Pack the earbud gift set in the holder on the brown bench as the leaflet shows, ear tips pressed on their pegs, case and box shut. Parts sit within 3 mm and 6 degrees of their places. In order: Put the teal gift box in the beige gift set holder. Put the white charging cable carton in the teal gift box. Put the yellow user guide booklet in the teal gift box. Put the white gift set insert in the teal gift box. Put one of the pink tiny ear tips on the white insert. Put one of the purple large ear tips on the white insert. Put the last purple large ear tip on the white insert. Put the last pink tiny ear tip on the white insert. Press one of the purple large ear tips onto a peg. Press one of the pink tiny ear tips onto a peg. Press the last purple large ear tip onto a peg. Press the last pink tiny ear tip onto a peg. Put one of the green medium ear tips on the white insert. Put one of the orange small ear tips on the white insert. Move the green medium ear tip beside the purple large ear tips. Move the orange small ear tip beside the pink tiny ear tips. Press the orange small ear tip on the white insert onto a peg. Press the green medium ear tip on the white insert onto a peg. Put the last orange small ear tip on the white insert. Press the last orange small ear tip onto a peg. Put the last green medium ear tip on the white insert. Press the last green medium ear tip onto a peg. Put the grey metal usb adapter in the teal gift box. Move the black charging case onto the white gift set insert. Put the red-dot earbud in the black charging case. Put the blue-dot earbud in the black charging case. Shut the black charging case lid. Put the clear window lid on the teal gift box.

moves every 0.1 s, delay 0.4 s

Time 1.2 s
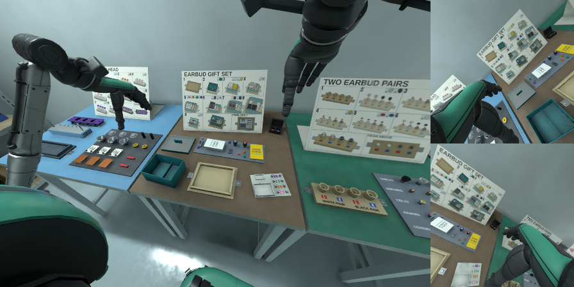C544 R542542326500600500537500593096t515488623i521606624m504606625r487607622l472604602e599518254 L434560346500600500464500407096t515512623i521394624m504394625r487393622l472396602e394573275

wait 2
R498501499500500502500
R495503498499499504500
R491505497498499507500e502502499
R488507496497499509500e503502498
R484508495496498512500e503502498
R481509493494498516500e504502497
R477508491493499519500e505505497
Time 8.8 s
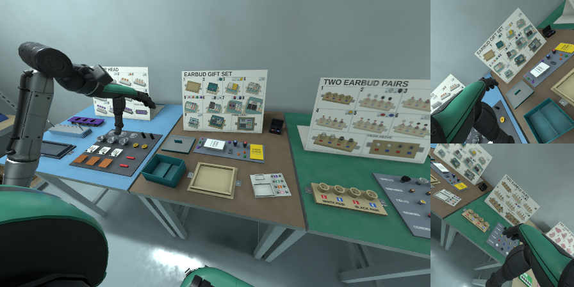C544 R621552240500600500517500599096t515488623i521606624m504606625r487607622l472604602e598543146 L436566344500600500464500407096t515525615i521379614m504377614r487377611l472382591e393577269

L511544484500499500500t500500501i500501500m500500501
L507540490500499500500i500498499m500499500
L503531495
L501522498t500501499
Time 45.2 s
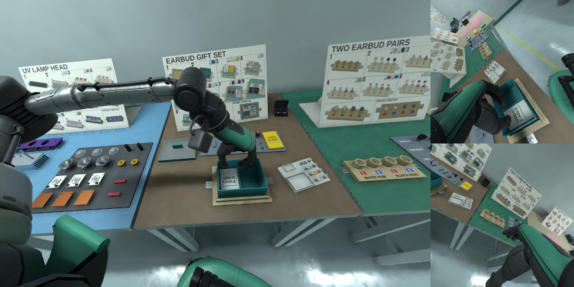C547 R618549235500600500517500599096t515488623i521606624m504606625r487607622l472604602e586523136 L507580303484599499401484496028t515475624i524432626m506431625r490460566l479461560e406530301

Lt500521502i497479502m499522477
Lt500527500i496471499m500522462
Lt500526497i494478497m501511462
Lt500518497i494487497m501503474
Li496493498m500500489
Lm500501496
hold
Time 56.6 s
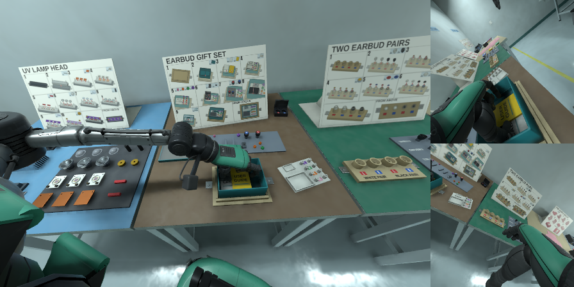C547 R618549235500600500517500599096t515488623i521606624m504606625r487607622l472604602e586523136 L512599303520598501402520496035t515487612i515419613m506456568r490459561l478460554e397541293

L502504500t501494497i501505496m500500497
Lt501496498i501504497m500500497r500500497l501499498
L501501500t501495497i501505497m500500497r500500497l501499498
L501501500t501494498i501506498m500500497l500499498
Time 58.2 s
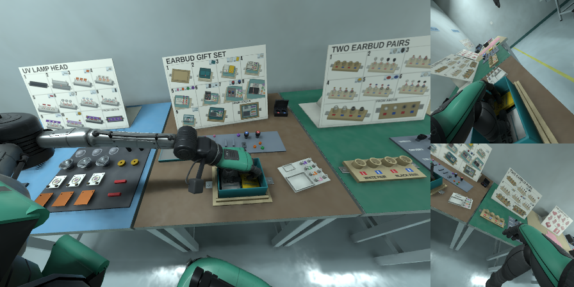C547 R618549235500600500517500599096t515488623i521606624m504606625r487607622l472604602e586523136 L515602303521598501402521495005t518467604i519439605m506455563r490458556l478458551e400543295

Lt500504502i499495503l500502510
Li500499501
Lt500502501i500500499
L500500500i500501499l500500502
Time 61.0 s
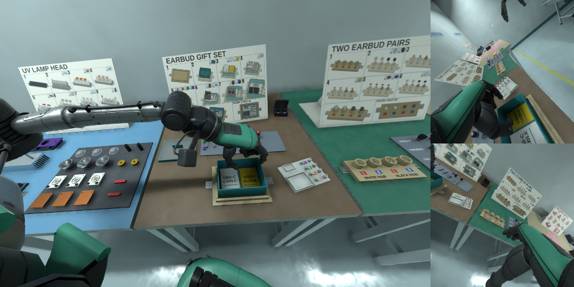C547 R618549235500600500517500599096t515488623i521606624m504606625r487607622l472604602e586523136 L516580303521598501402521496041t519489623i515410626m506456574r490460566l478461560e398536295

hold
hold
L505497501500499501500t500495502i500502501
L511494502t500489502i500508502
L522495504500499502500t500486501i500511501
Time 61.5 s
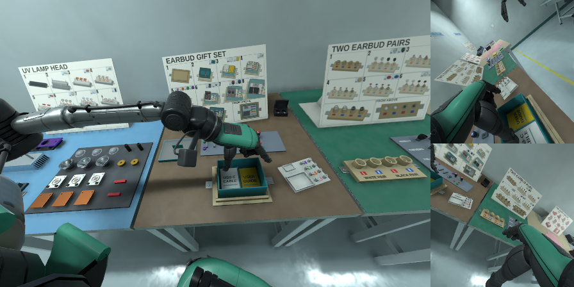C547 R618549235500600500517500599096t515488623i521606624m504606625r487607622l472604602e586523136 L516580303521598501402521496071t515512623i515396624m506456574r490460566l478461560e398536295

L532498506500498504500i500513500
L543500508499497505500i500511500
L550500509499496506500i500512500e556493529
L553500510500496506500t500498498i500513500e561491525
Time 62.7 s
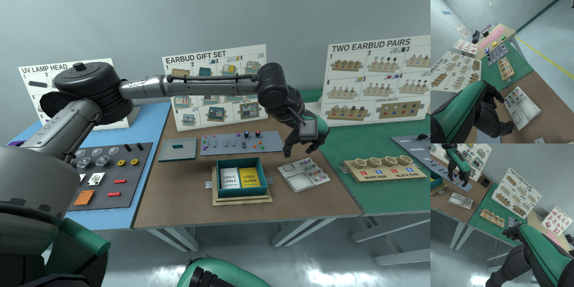C547 R618549235500600500517500599096t515488623i521606624m504606625r487607622l472604602e586523136 L558579311503600500401503485025t515484625i515432626m506456574r490460566l478461560e450531313

L500518500t500498500i500501500r500501500l501500500
L499510499t500498500i500501500
Lt500494499i500504499m500500499r500500499l500500499
L500500500t499499500i499499500m500500501r500499500l500501500
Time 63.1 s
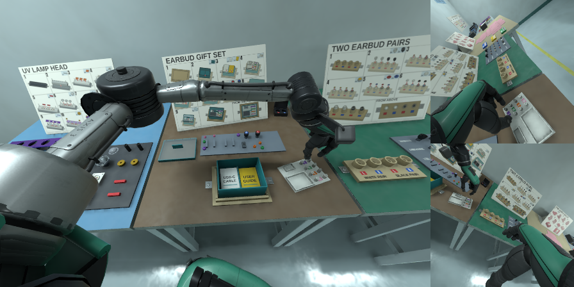C547 R618549235500600500517500599096t515488623i521606624m504606625r487607622l472604602e585523136 L566588313499600499401499483013t515475625i515436626m506456574r490460566l478461560e458535312

Lt499498500i499497500m500500501l500500501
Lr500500501l500500501
Lt500499500
hold
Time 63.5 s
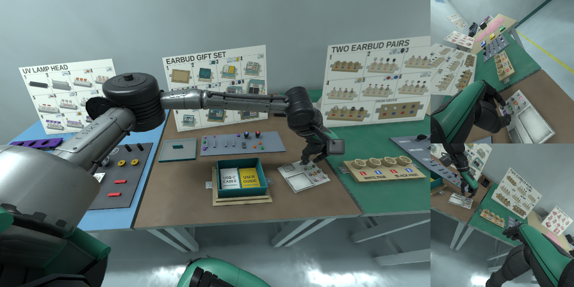C547 R618549235500600500517500599096t515488623i521606624m504606625r487607622l472604602e586523136 L567593313500600500401500483009t516471624i516439625m506456574r490460566l479461559e459537312

hold
L500506500500499500500
L500513500500498500500
L500518499
L500517499500499500500
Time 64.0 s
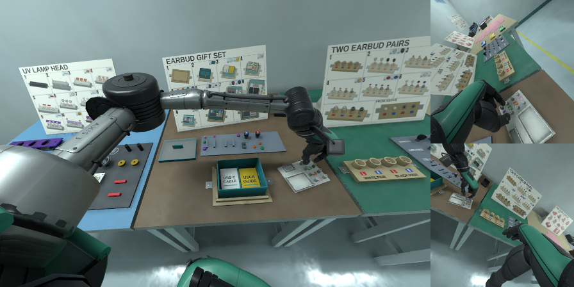C547 R618549235500600500517500599096t515488623i521606624m504606625r487607622l472604602e586523136 L567593313500600500401500483008t515470624i515437625m507456575r490460566l479461560e459537312

L500515500
L500511500
L500507500
hold
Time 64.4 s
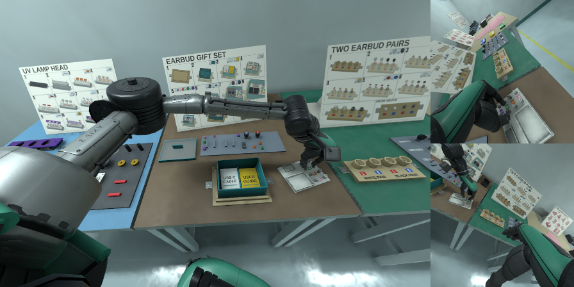C547 R618549235500600500517500599096t515488623i521606624m504606625r487607622l472604602e586523136 L567598313500600500402500481008t515470624i515437625m507456575r490460566l479461560e459539312

hold
hold
Lt500495500i500504500
hold
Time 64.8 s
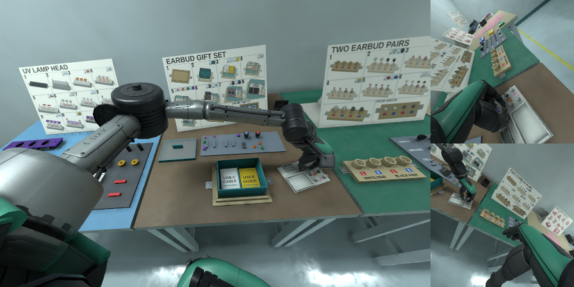C547 R618549235500600500517500599096t515488623i521606624m504606625r487607622l472604602e586523136 L567602313500600500402500481008t515470624i515437625m507456575r490460566l479461560e459541312

Li500504500
Lt501496500i501505500
Lt501496500
Lt500496500
Lt500498499i500503499m500500499
Lt501494497i501507497m500500497r500500498l500500498
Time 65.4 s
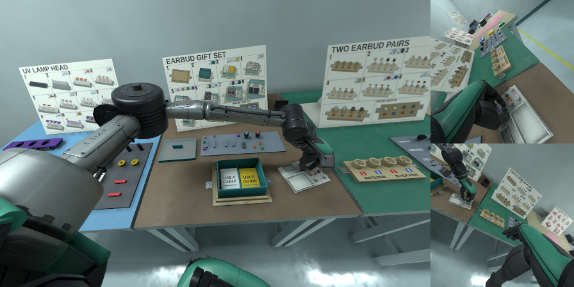C547 R618549235500600500517500599096t515488623i521606624m504606625r487607622l472604602e586523136 L567603313500600500402500481002t514465624i516441625m507456575r490460566l479461560e459541312

Lt501495498r500500497l501500497
Lt501496499i501503499m500500497r500500497
Lm500500497r500500497l501500497
Lm500500497
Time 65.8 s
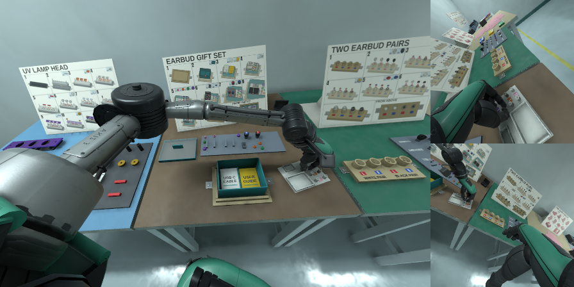C547 R618549235500600500517500599096t515488623i521606624m504606625r487607622l472604602e586523136 L567602313500600500402500481000t515464624i516443625m507456573r490460566l479461559e459541312

Lr500499498l500499499
hold
hold
L499494500
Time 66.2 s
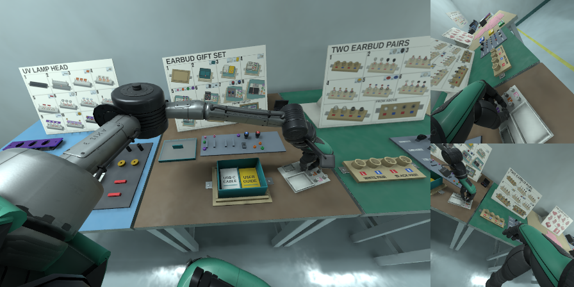C547 R618549235500600500517500599096t515488623i521606624m504606625r487607622l472604602e586523136 L567603313500600500402500481000t515464624i517443625m507456570r490460562l479461556e459542312

L499487500
L500477500e499486501
L500469500e499482501
L500460500
L497458499
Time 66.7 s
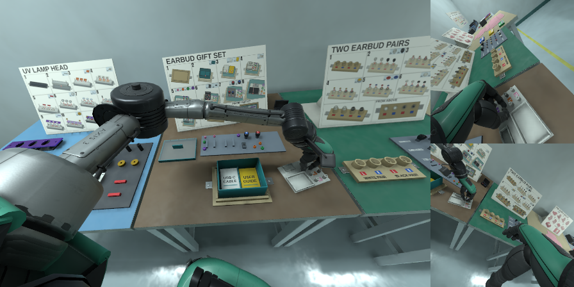C547 R618549235500600500517500599096t515488623i521606624m504606625r487607622l472604602e586523136 L567600313500600500402500481000t515464624i517443625m507456569r490459561l479460555e459541312

L487462498500502500500
L475470497500504500500
L464483496500505500500
L457494495499506501500i500505499m500500499l500500499e459496500
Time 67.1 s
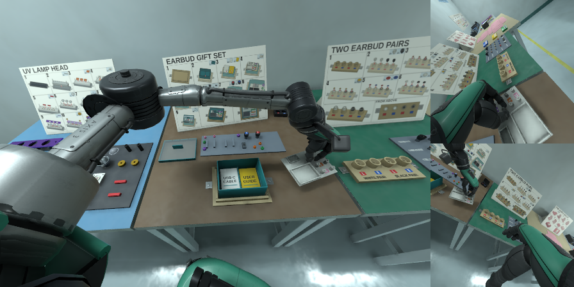C547 R618549235500600500517500599096t515488623i521606624m504606625r487607622l472604602e586523136 L566586313500600500402500481000t515464624i517443625m507456569r490459561l479460555e458533313

L455499494499507501500t501495498m500500498r500499499
L455500493499507501500t501494498i501506498m500500498r499499498l500499498
L454500493499507501500t501493498i501507498m500500498
L454501494499507501500t501492498i501507497m500500497r500499497l500499498
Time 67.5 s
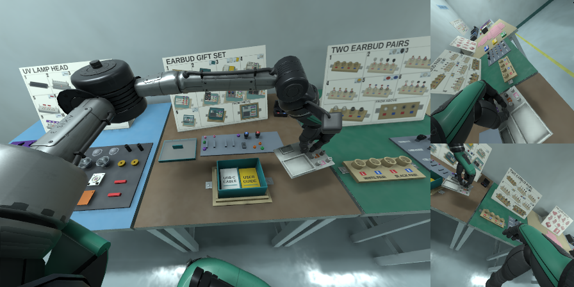C547 R618549235500600500517500599096t515488623i521606624m504606625r487607622l472604602e586523136 L553578311500600500401500487000t515464624i516443625m507456568r490459561l479460555e445530313

L454501494500508500500l500499498
L455501494500508500500i501508498m500499498r500499498
L459503494499506501500m500499498l500500499e462502483
L466507495499505501500e471502485
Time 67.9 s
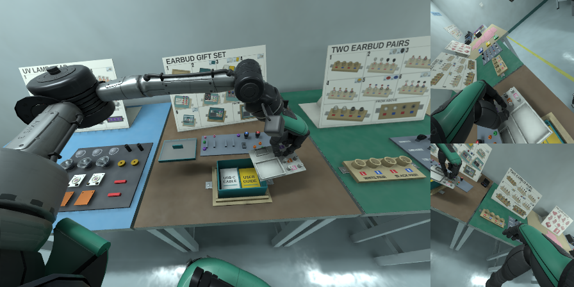C547 R618549235500600500517500599096t515488623i521606624m504606625r487607622l472604602e586523136 L535578309500600500400500497000t515463624i516444625m507456566r490458558l478459553e427532310

L479512497e482504490
R500500500 L491515499499502501500e493506496
L499509500t500494499i501505498m500500501
Lt500496499i501503498m500501502r500501501l501501501
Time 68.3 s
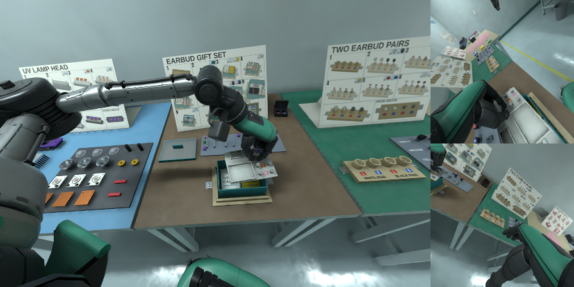C547 R618549235500600500516500599096t515488623i521606624m504606625r487607622l472604602e586523136 L519579306500600500400500506000t515463624i516444626m507455563r490457557l478458551e411533304

Lm500501503r500501502l501501502
Lm500501503r500501503l501501502
Li500504499m500500503l501500502
hold
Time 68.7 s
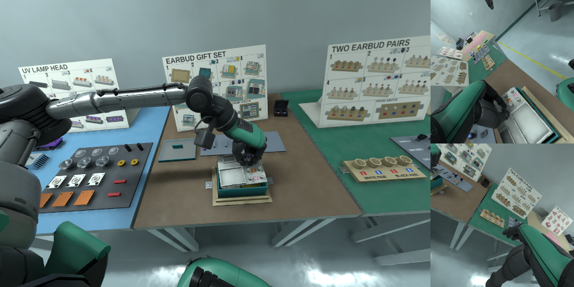C547 R618549235500600500517500599096t515488623i521606624m504606625r487607622l472604602e586523136 L516583306499600499400500508000t515464625i516444626m507455563r490457557l478458551e409535303

hold
hold
hold
L500501500497501500500
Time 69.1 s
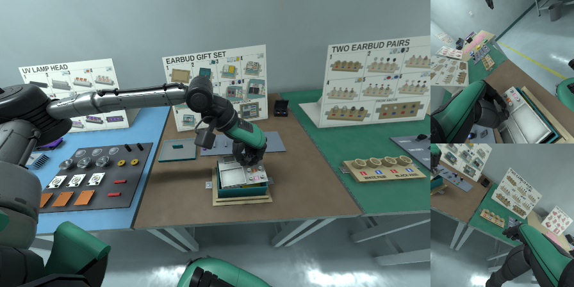C547 R618549235500600500517500599096t515488623i521606624m504606625r487607622l472604602e586523136 L516583306499600499400499508000t515463624i516443625m507456567r490458560l479459554e409535303

L500502501494502500500
L500503501491503500500
L501504501490504500500
L501505501491503500500
L500505501493502501500
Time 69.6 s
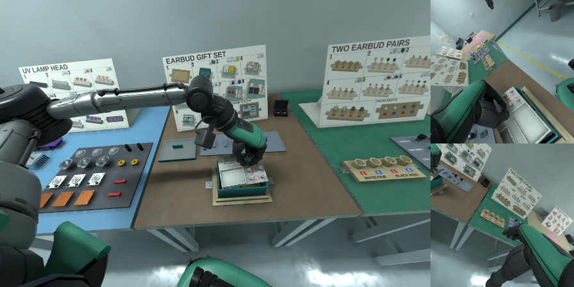C547 R618549235500600500517500599096t515488623i521606624m504606625r487607622l472604602e586523136 L516583306499600498400499508000t515463624i516443625m507456568r490458560l479459554e410535303

L500505501
L500506500
L499505499
L499503498499500500500
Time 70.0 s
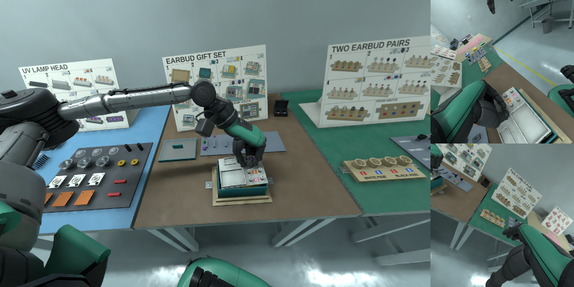C547 R618549235500600500517500599096t515488623i521606624m504606625r487607622l472604602e586523136 L517584306499599485401501513000t515463624i516443625m507456568r490458560l479459554e411537304

L499503499498500501500
L500505500497500502500
L501506501497500503500
L501505501498500503500
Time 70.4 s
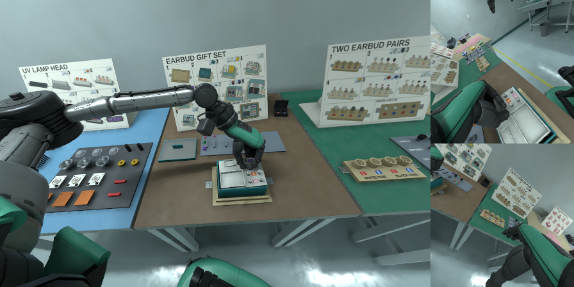C547 R618549235500600500517500599096t515488623i521606624m504606625r487607622l472604602e586523136 L516587306498598482401500513000t515463624i516443625m507456568r490458560l479459554e412539304

L500503501499500502500
L500501500
hold
hold
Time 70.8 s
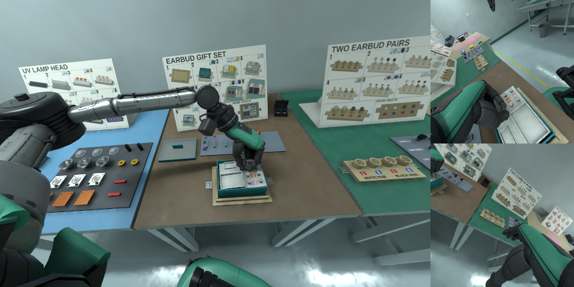C547 R618549235500600500517500599096t515488623i521606624m504606625r487607622l472604602e586523136 L516589306495597478401498513000t515464624i516444625m507456568r490458560l479459554e414539305

hold
L498500500
L497501500501499500500
L497504500501498500500
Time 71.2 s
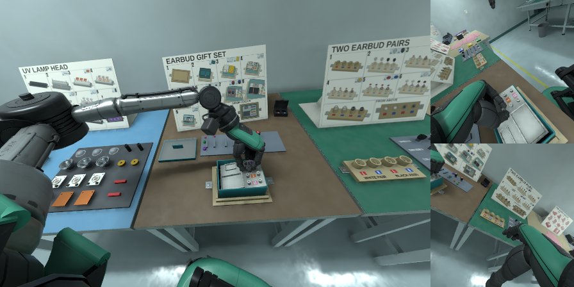C547 R618549235500600500517500599096t515488623i521606624m504606625r487607622l472604602e586523136 L516589306494597477401497513000t515464624i516444625m507456568r490458560l479459554e414539305

L498506499
L499507499
L500507500
L501507501
L502507500
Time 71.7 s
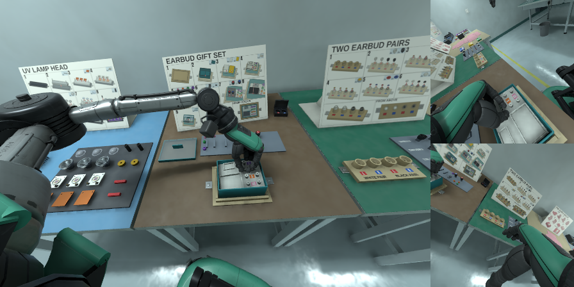C547 R618549235500600500517500599096t515488623i521606624m504606625r487607622l472604602e586523136 L515591306494597478401497512000t515464624i516444625m507456568r490458560l479459554e413540304

L502506500
L502506500e502499501
L501506500
L501505499
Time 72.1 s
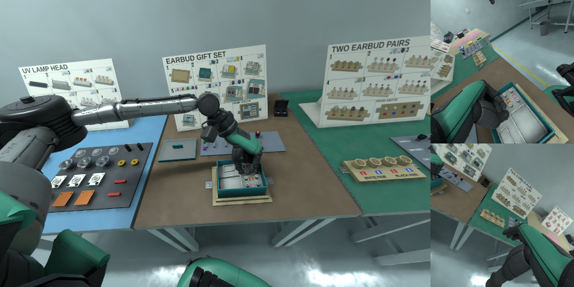C547 R618549235500600500517500599096t515488623i521606624m504606625r487607622l472604602e586523136 L516594306494597478401497512000t515463624i516444625m507456568r490458560l479459554e413541305

L501504499
hold
hold
hold
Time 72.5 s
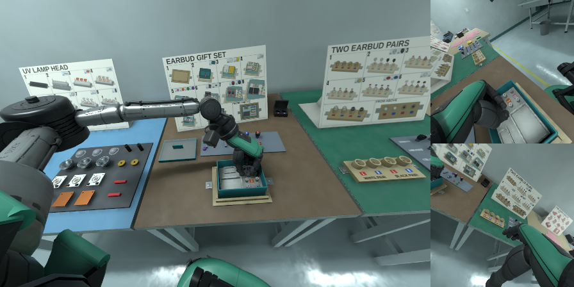C547 R618549235500600500517500599096t515488623i521606624m504606625r487607622l472604602e586523136 L516597306494597478401497512000t515463624i516444625m507456568r490458560l479459554e414541305

Lt501494498i501505499m500500499
Lt501493498r500500499l500500499
Lt501492498i501506498m500500498r500499498
Li501507497m500500497l500499498
Lt501494498i500505498m500500498
Lt500498499i500501500m500500501r500501500l500500501
Lt500501500i500499501r500501501
Lt500502500i500499500
Lt500502500i500498500
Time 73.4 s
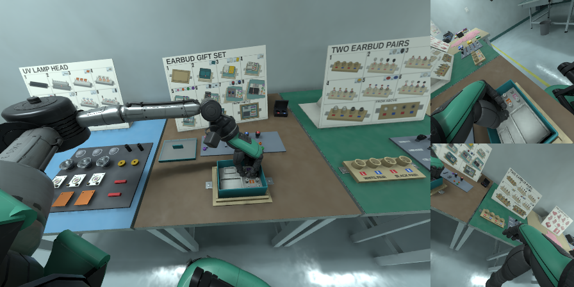C547 R618549235500600500517500599096t515488623i521606624m504606625r487607622l472604602e586523136 L517597306494597478401497512000t514463624i516445625m507456565r490458558l479459553e414541305

Lt500503500i500497500
Lt500505500i499494500m500500502r500500501l500501501
Lt501506501m500501504r500501504l500500502
Lr500501506l500500502
Lt501502500m499501504r500501506
L500500501r500500505l500500502
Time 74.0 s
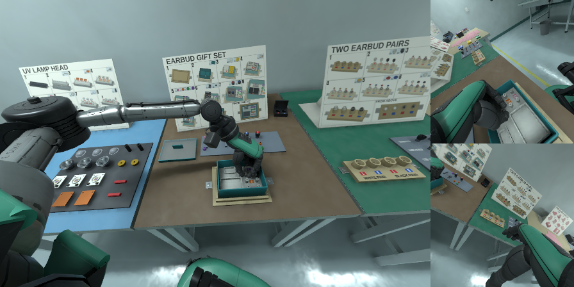C547 R618549235500600500517500599096t515488623i521606624m504606625r487607622l472604602e586523136 L517597306494597478401497512002t514466624i516442626m507456567r490459559l478459554e414542305

L500500503m500500502r500500504
L501501504m500500502
L501504504l501502502
L501506503
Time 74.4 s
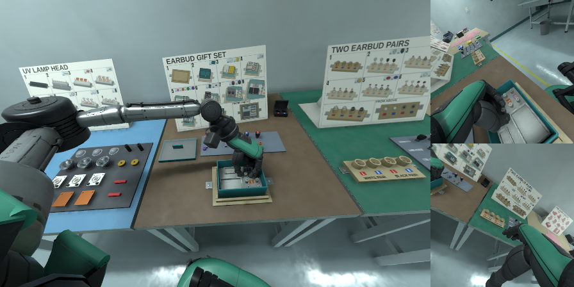C547 R618549235500600500517500599096t515488623i521606624m504606625r487607622l472604602e586523136 L517597306494597478401497512008t514470624i515438625m506457572r490460566l478459556e414542305

Ll500500501
Li499498500m500499501r499499500l500500501
Lt500499500
Lr500499499
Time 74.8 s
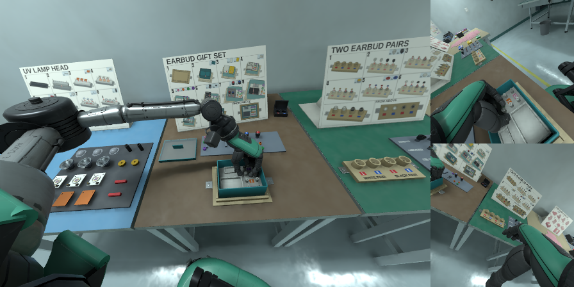C547 R618549235500600500517500599096t515488623i521606624m504606625r487607622l472604602e586523137 L517597307495598479401497512008t515471624i516438625m506457574r490460568l478461559e415542306

Li499499500
Lt500495499i500504499m500500499r501500497l501500499
L501504502t501492498i501507498m500500497l501500497
L500498502m500500497r500500497
L500490502t500502501i499495502m500499502r500500501l500500501
L500478502i499492502m500500502
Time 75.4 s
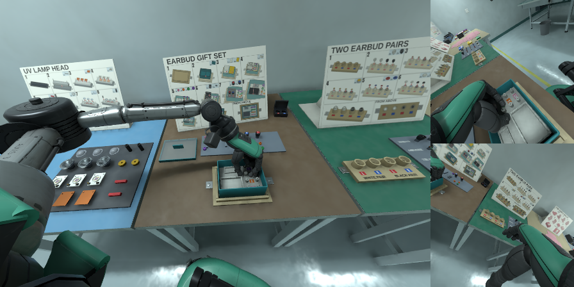C547 R618549235500600500517500599096t515488623i521606624m504606625r487607622l472604602e586523137 L517598307495598479401498512007t515470624i516440625m506457574r490459567l479461560e415542306

L500471501t500505502m500500502
L499474500t500502500i500498500m500500501
L500481500
L500490499t500499500r500500499
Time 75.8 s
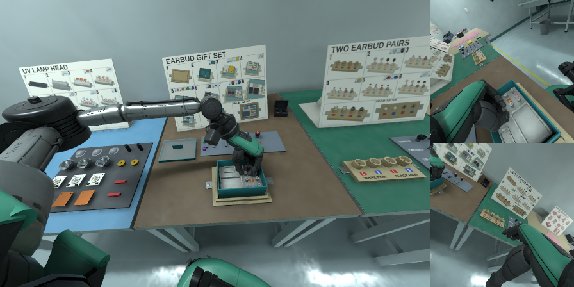C547 R618549235500600500517500599096t515488623i521606624m504606625r487607622l472604602e586523136 L517595307494598479401497512003t515467624i516440625m506457573r490460566l479461558e414541305

L500496500
hold
hold
hold
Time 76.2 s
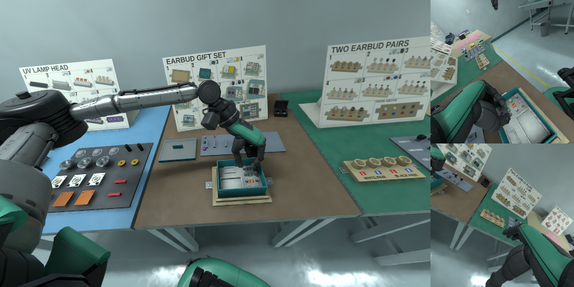C547 R618549235500600500517500599096t515488623i521606624m504606625r487607622l472604602e586523136 L517586307495597478401497512008t515470624i516437625m506457574r490460567l479461559e414539305

hold
hold
L500498500e501496501
L500496500
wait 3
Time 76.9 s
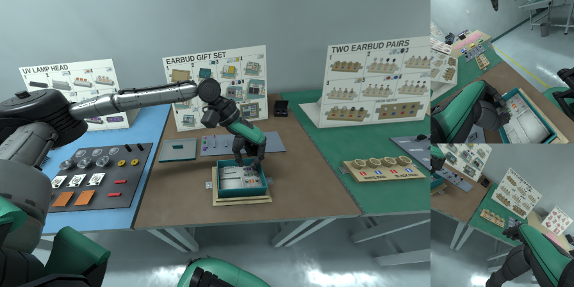C547 R618549235500600500516500599096t515488623i521606624m504606625r487607622l472604602e586523136 L517585307494597478401497512007t515469625i516437625m506457574r490460566l479461559e414538305

hold
Lt500505501i499494502
Lt500517502i499482502
Lt500529501i499467500
Lt500533498i499472498
Li501479496
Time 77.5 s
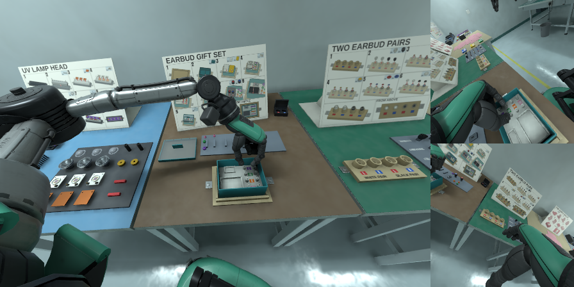C547 R618549235500600500517500599096t515488623i521606624m504606625r487607622l472604602e586523136 L517584307494597478401497512008t515469625i516437625m506457574r490460566l479461559e414537305

Lt500513497i501489497
Lt500507498
hold
Li500499500
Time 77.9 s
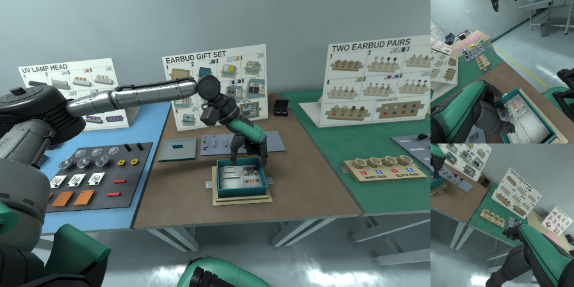C547 R618549235500600500517500599096t515488623i521606624m504606625r487607622l472604602e586523136 L517584307494597478401497512057t515502625i514403626m506457574r490460566l479461559e414537305

hold
Lt500501500
Lt500496501i500501500
L498499504500501500500t500487502i500506502
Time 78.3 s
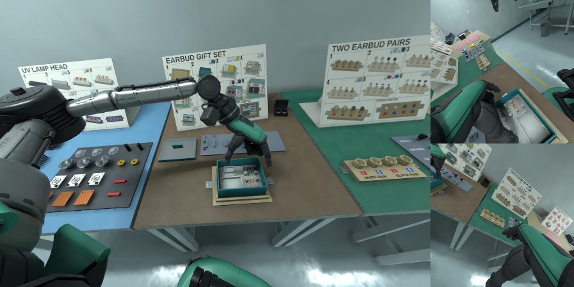C547 R618549235500600500517500599096t515488623i521606624m504606625r487607622l472604602e586523136 L517584307494597478401497512070t515511623i515395624m506457574r490460566l479461559e414537305

L495499510501502500500t500485500i500511501
L491500519502504499500t500487496i500515499
L487500526504506499500t500490490i500512496
L482500536505508498500t501488484i500510488
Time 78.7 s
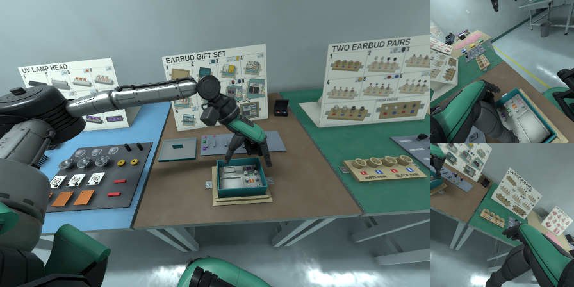C547 R618549235500600500517500599096t515488623i521606624m504606625r487607622l472604602e586523136 L517584307494597478401497512068t515509624i515396624m506457574r490460566l479461559e414537305

L479500543506509498500t501490487i501511484
L476500548506510498500t501489492i501510488e502500501
L476500550506511498500t501490497i501510494e506499503
L475500551506511497500t501489499i501510499e508500504
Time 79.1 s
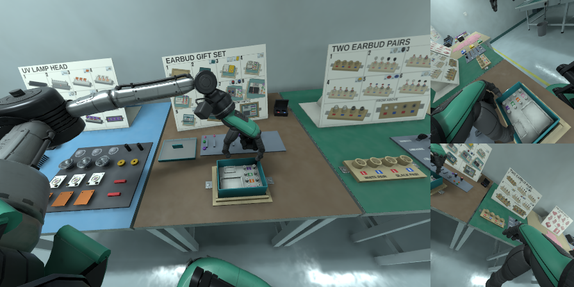C547 R618549235500600500517500599096t515488623i521606624m504606625r487607622l472604602e586523136 L513584316494598482402497518041t515491617i515413622m506457574r490460566l479461559e413538305

L475501550506511497500t501492500i502512500e510502505
L477504547506510497500i501505500e513504506
L479510542506509497500t500497500i500505500e514504507
L486520530504506498500t500502500i500501500
